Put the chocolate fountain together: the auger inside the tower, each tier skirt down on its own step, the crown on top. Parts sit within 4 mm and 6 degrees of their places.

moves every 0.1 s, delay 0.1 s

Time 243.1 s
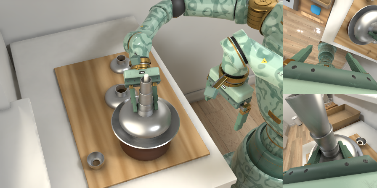C547 R505719430511553416401501487054e532694539 L555689403500600500448500585110e617646367

hold
hold
hold
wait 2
R498495515
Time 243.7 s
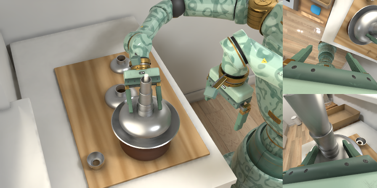C547 R505719430511553416401500487080e532694540 L555689403500600500448500585110e617646367

R496492530500500500503
R494490544
R492492550500499500500
R489498552
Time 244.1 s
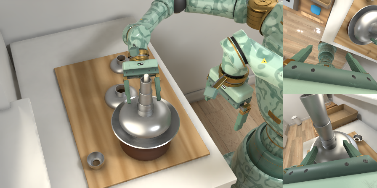C547 R503717441511553416401500487083e535693548 L555689403500600500448500585110e617646367

R486505551
R482514548500499500500
R479521544
R475528538500499500500
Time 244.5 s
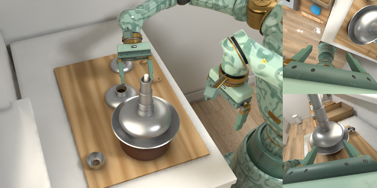C547 R497719462512553416401500486083e542692559 L555689403500600500448500585110e617646367

R473531534
R475532533500499500500
R479532533
R485528526
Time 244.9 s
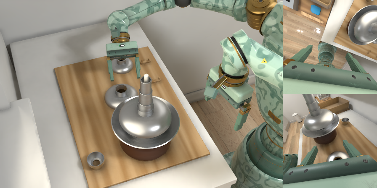C547 R486731477513553416401500485083e542696558 L555690403500600500448500585110e617646367

R491522516500500500500
R496513507
hold
hold
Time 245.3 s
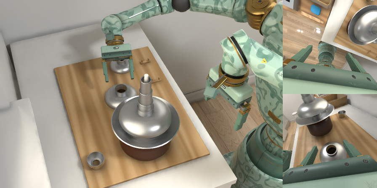C547 R482741485514553416401500484083e541699556 L555689403500600500448500585110e617646367

hold
R501499501
hold
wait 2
R502509496
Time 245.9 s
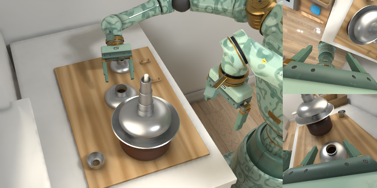C547 R482741485513553416401500484083e541699556 L555689403500600500448500585110e617646367

R503519492
R503524490e497507493
R502521492
R501516494
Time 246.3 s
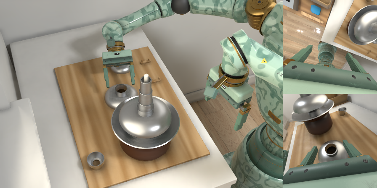C547 R483747483514553416401500484083e541701554 L555690403500600500448500585110e617646367

R501512497
R501506498
hold
hold
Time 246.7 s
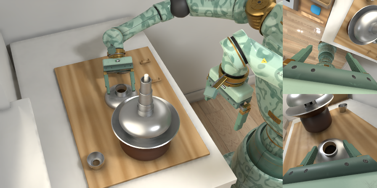C547 R483753481514553416401500484083e540703552 L555689403500600500448500585110e617646367

R501499501500500500460
R500499501500500500460
R500499500500500500460
hold
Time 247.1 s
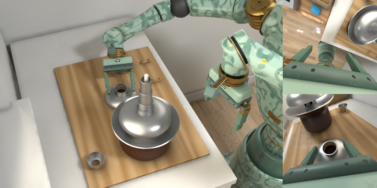C547 R483752481514553416401500484083e540703553 L555689403500600500448500585110e617646367

hold
R501499500500500500475
hold
hold
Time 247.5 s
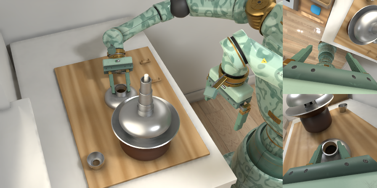C547 R483752481514553416401500484047e540703552 L555689403500600500448500585110e617646367

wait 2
R501487500
R501473498
R502460495
R504453492
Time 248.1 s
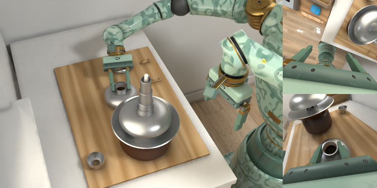C547 R483748480513553416401500484047e540701554 L555690403500600500448500585110e617646367

R505448489
R506445487
R507444485500500500500
R507444484
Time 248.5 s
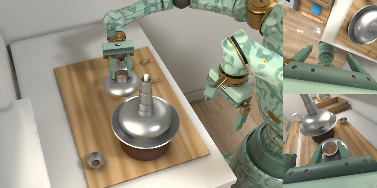C547 R484727476513553416401500485047e540694557 L555689403500600500448500585110e617646367

R507445483
R508446482
R509446482
R509446481500501500500e494480489
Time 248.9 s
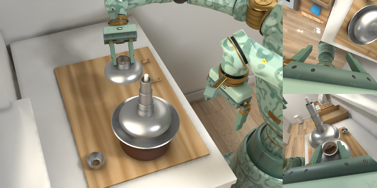C547 R487704469513553416401500485047e539688555 L555690403500600500448500585110e617646367

R510446480e494479487
R512448478e493479484
R513451475e492480480
R514456471e493481479
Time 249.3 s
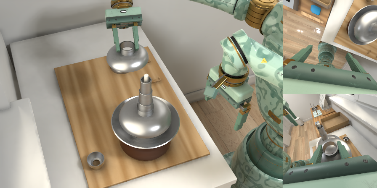C547 R491682460512553416401500486047e536679549 L555689403500600500448500585110e617646367

R517467466
R519480463
R519496459
R519511458500501500500
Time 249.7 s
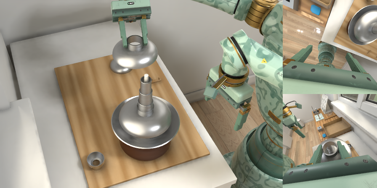C547 R497668446512553416401500486047e533673540 L555690403500600500448500585110e617646367

R516521463
R513525473
R507526486
R503523496
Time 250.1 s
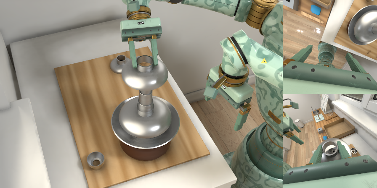C547 R504675431511554416401500487047e531676534 L555690403500600500448500585110e617646367

R500513500
R500504501
hold
hold
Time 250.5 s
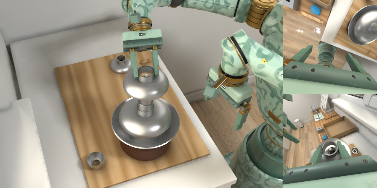C547 R504682430511553416401500487047e531679534 L555689403500600500448500585110e617646367

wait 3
R501503500
R501509500
R501518500
R501523500
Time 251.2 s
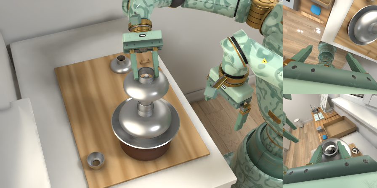C547 R504684430511553416401500487047e531680535 L555689403500600500448500585110e617646367

R500524500
R500521501
R501516501
R501514500500501500500
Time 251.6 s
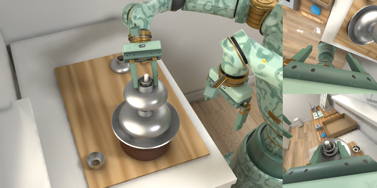C547 R504693430511553416401500487047e531685537 L555690403500600500448500585110e617646367

R500519500
R500525500
R500523500
R501517500
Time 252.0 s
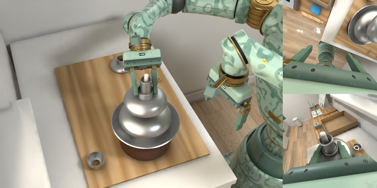C547 R504702430511553416401500487047e531689538 L555689403500600500448500585110e617646367

R501509501
hold
hold
hold
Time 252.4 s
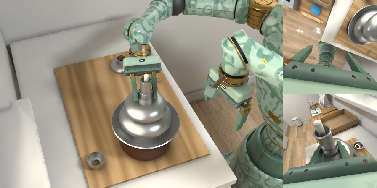C547 R505706430511553416401500487047e532691539 L555689403500600500448500585110e617646367

R500501500500500500526
hold
hold
hold
